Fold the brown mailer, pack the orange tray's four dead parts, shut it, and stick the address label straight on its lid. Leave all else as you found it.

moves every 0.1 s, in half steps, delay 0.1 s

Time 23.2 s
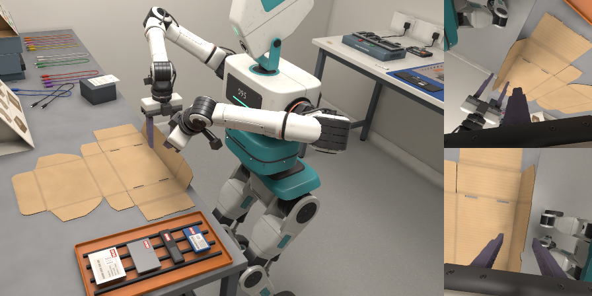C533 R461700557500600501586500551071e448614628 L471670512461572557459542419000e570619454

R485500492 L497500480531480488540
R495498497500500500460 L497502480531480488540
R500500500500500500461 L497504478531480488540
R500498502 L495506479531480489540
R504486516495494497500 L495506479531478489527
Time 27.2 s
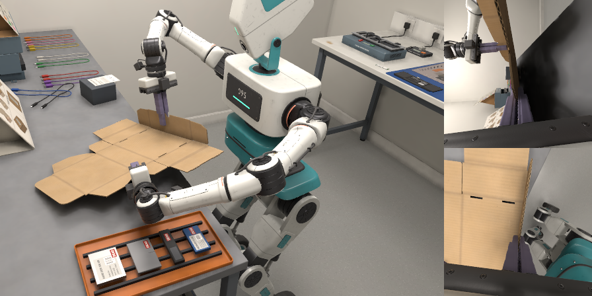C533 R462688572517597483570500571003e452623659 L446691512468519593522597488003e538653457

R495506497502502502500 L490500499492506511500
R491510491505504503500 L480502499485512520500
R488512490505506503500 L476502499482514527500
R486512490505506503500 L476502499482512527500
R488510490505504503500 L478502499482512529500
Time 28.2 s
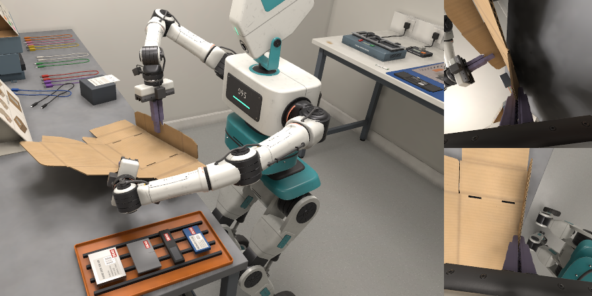C533 R458693568511599489576499565003e450621651 L436691512475531592477590463003e525655468

R488510488503506504500 L484504502480512531500
R488510490505506503500 L484506504482510531500
R488510490505506505500 L486506504482510531500
R488510488503506506500 L486506504482510531500
R488510490503506504500 L486506504482510531500
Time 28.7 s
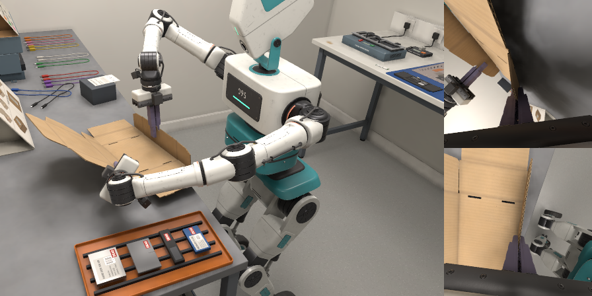C533 R455696566507600493580499560003e448620645 L432692512473538589450573454003e522654471

R488510490505506503500 L488508504482510531500
R488510488505506505500 L488508504484508533500
R488510488503506506500 L490508503484508533500
R488510490503506504500e499496492 L490508503484508533500e509490491
R488510490503506504500e501492478 L491510505484508533500
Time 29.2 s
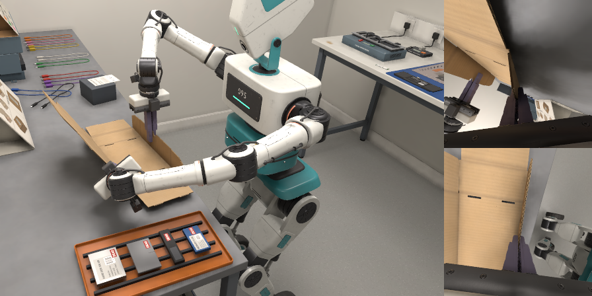C533 R452700563503600497583499556003e447619639 L429694512468542585428548450003e522654470

R488510490505506505500 L492512503484508533500
R490508489505504505500 L494512503486506530500
R493506493 L496510503490504518500
L498504502497502507500
R498504500500500502500
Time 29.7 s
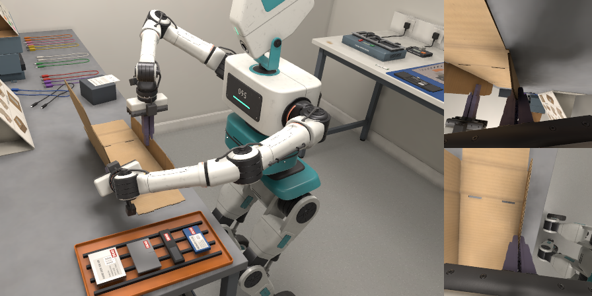C533 R449701561500600500585500552003e447618634 L427696513462543582417525450003e525653467

hold
hold
R498504500500500500521
hold
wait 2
R500502500
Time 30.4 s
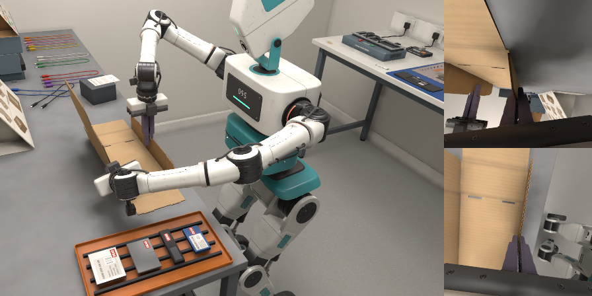C533 R449702561500600500585500552015e447618634 L427696513463543582417524450003e525653468

hold
R502492502
R509456507
R513420518
R509432547494496501500
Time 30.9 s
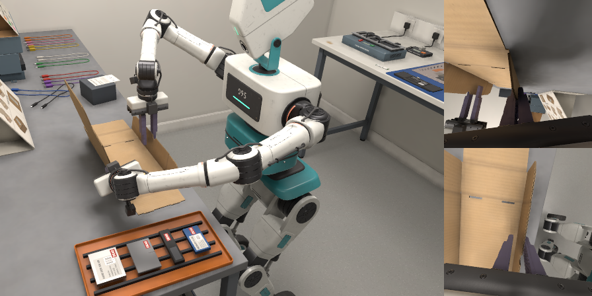C533 R450698561500600500585500552024e448616635 L427696513463543582417525450003e525653468

R503466578488494500476
R498494597484492498500e530542639
R494510600482490499500
R495528594484492498500
R497548579488494498500
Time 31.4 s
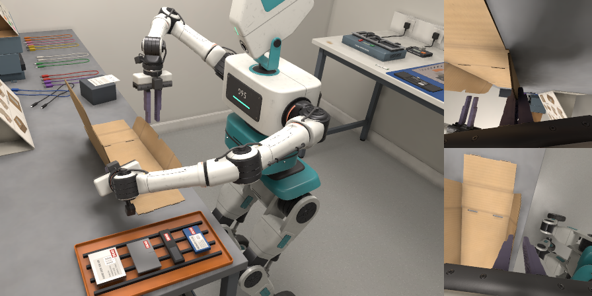C533 R450689581500599487582507557017e455624665 L427696513463543582417525450003e525653468

R499576547494496499500
R495590519
R468562515500494500500
R440522521500490502500
R429494510500490502500
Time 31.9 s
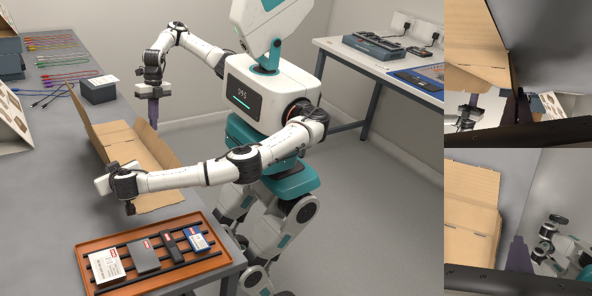C533 R447706594502598480579510560000e462640680 L427696513463542583417525450003e525653468

R428480492500490502500e482472476
R437472471498490502500
R449470453498490502500
R467472438498490502500
R485476427498490502500
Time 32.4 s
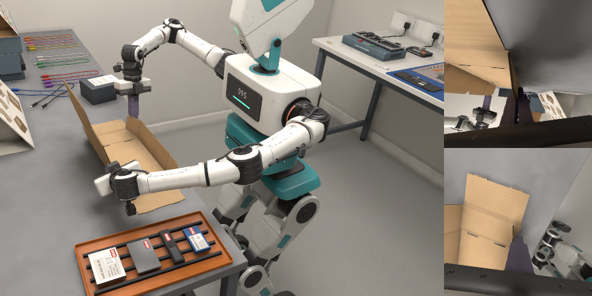C533 R430702590503598480573512568000e457634673 L427696513462542582417525449003e525653467

R508484426498490502500
R528494429496488503500
R546504441496488503500e489482467
R551514460496488503500
R502512502492492501500
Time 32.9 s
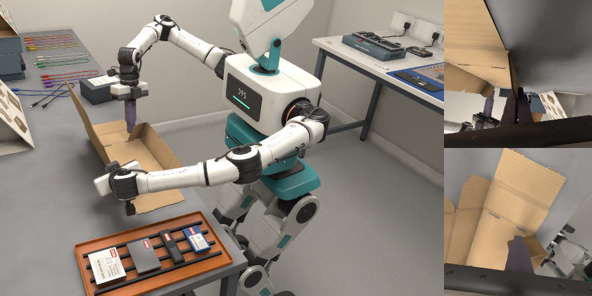C533 R434699571504598479565514575000e450627658 L427696513463542583417525450003e525653468

R445510540488496498500
R418510560485498496500
R414508563486498498500
R414506559486498498500e515526534
R410506549486498498500e506516515
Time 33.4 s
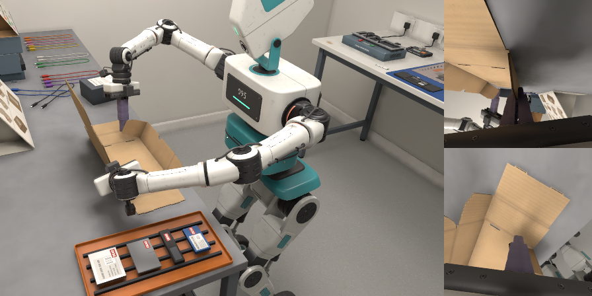C533 R422701580506595469561521576000e453635668 L427696513463542583417525450003e525653468

R405506528484496498500
R400504504482496499500
R399502484479496497500
R402502468479496497500
R422502438480498499500
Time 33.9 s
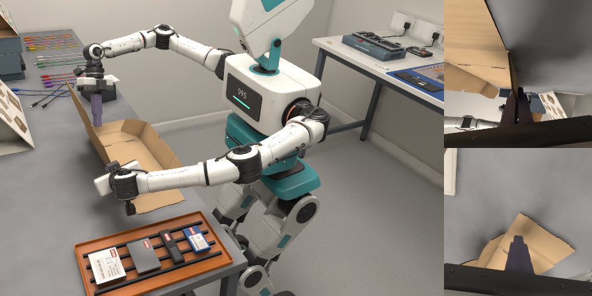C533 R396702585511588453560532573000e449639662 L427696513463543582417525450003e525653468

R447504411480498499500
R475510397480498499500
R494516400484498498500
R501512435490498499500e492508461
Re498500488
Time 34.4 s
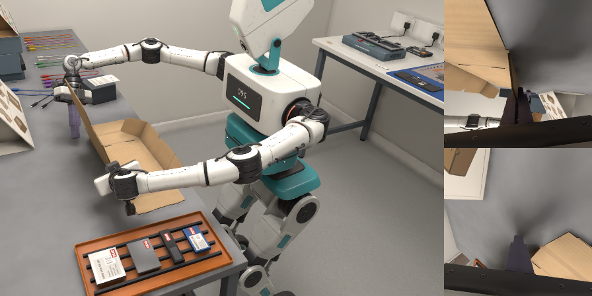C533 R384705563515577438559543568000e440647640 L427696513463543583417525450003e525653468

hold
R502500500
hold
R503500504
R518494526502502502500
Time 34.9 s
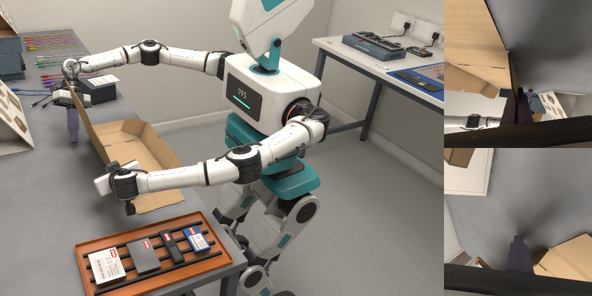C533 R384705560515576437559545568000e440647638 L427696513463543583417525450003e525653468

R535488547505502505500
R552484549505502507500
R562484538507502507500
R568486521507502507500
R572488506507502507500e532480556
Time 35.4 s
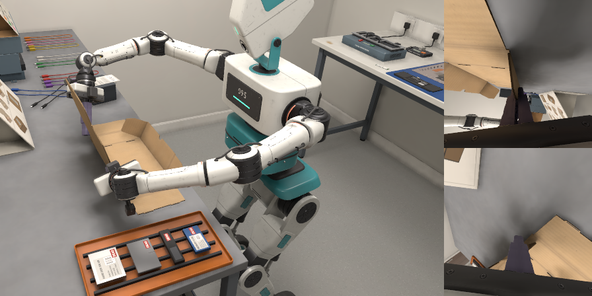C533 R394702570509579440558545568000e446642658 L427696513463543583417525451003e525653468

R571492486507502505500
R566494468508502503500
R554498452508502503500
R538500438508502503500
R516506429508502503500
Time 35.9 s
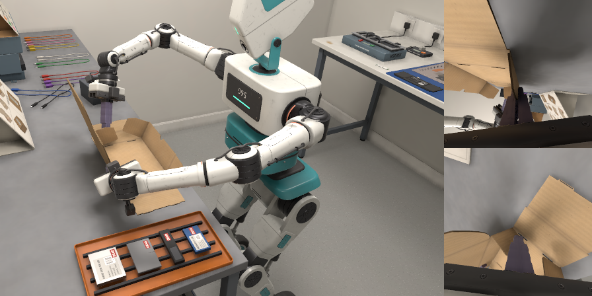C533 R412700565502584446557543569000e451637665 L427696513464542583416525451003e525653468

R499510436508504503500
R489504492507510495500e492486475
R486496555508520485500e511492521
R484490583507524479500e518500540
R486490585507524477500
